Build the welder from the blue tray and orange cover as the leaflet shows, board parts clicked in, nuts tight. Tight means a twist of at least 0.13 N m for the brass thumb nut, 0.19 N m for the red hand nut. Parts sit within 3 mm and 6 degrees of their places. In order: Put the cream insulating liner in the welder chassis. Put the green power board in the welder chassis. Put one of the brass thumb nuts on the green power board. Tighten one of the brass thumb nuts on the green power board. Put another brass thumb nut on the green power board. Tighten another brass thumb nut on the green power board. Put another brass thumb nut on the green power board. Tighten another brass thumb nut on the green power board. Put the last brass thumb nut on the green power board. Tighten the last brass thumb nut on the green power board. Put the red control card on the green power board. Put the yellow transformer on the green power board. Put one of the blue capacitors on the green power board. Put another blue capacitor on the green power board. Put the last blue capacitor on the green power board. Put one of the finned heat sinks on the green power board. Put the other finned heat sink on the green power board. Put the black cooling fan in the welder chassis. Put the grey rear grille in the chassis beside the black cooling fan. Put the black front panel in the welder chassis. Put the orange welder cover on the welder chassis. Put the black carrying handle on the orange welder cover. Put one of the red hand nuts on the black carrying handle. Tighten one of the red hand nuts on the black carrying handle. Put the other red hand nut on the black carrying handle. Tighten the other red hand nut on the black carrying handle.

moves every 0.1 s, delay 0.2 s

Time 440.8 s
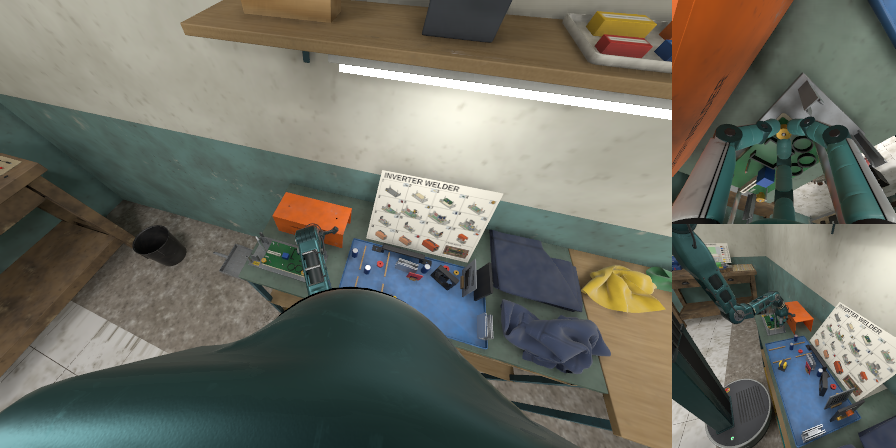C558 R474707345490599496484494401013t500486651i512507651m485509652e496646266

Rt500504498i492496496m509495495
Rt500505498i491495495m510494495
Rt500504498i492496496m508495496
R500500500502499500500t500502500i497499499m503498499
R500500500502495500500t500499500i501500500m499500500
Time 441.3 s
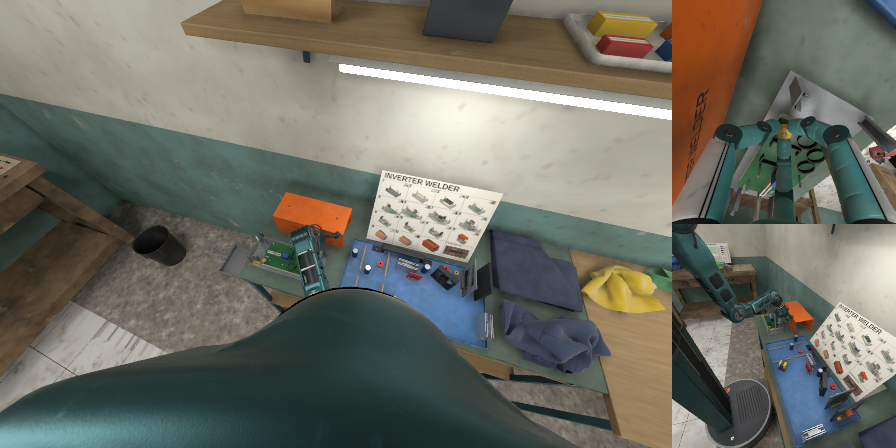C558 R474707345490599497469494405013t500486651i512507651m485509652e495646267

R500500499501480500500i501501500
R500500499501468500500i499499500m502499500
R501500500502477500500t500505498i493496497m507496497
R501500500502496501500t500509496i488493494m512493494
R500500499501518501500
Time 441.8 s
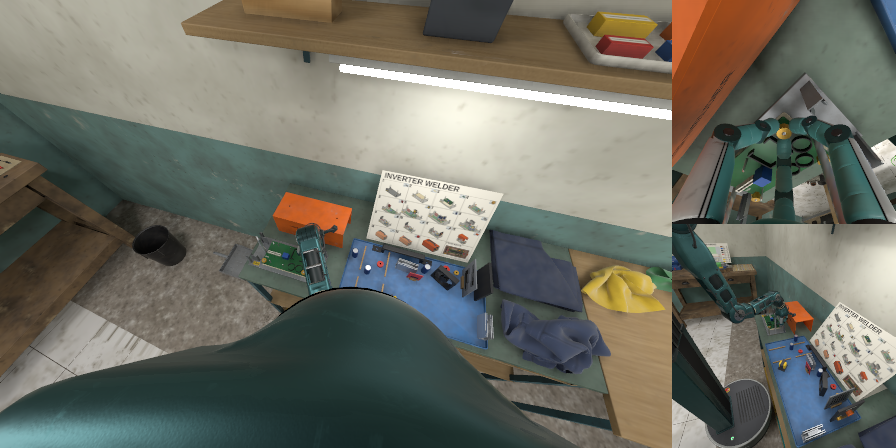C558 R474707345492599494499494400016t500484651i513508652m485509652e496646267

R500500499500532500500t500504498i495497497m507496496
R500500499501523500500t500501499i499499499m502499499
R499499499502504499500t500499500i501501500m499500500
R499499499501482499500t500498500i501501500m499501500
R500500500502469500500t500498501i499500500m501499500
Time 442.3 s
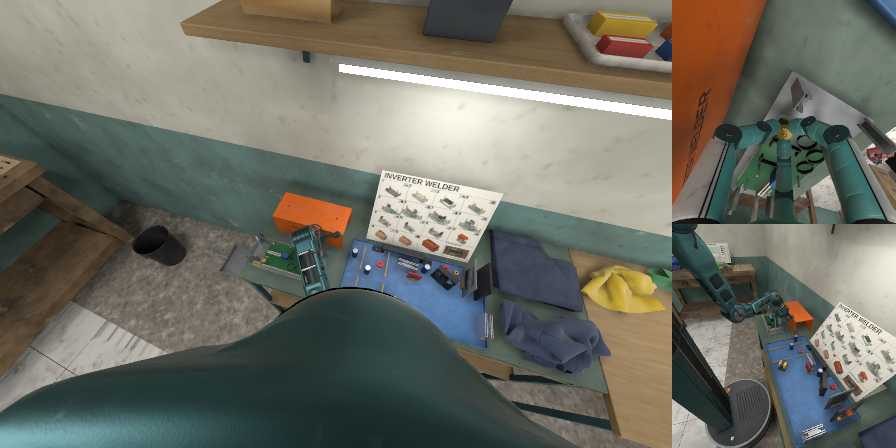C558 R474707345489599497471494404015t500486651i513507652m484509652e495646266

R501500500502477500500t500502500i495497498m506497498
R501500500502495500500t500506498i490494495m511494495
R500500499501518500500t500508497i490494495m512493494
R500500499500532500500t500504498i495497497m507496496
R499499500501523500500t500501500i499499500m502499499
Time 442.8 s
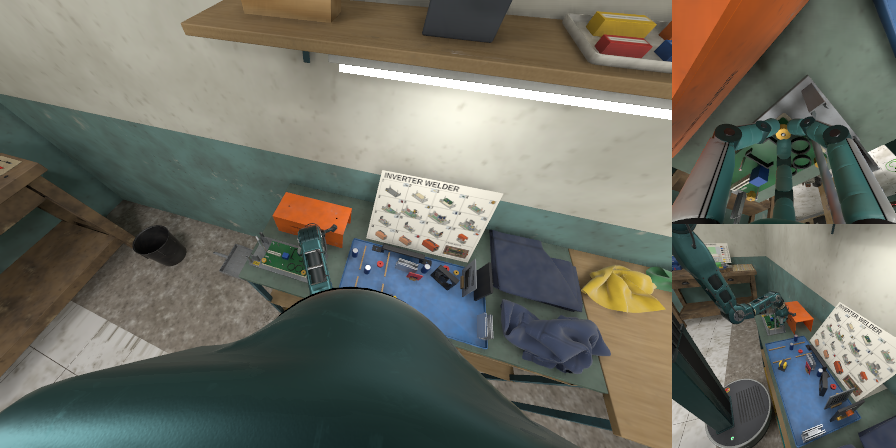C558 R474707345491599495500495400014t500485652i512507651m485509652e496646266

R499499500502505499500t500498500i501501500m499500500
R499499500502483499500t500497500i501501500m499501500
R500500500502468499500t500500501i499500500m501499500
R501500500502477500500t500504499i494497497m506497497
R501500500502496500500t500508497i490494495m511494495
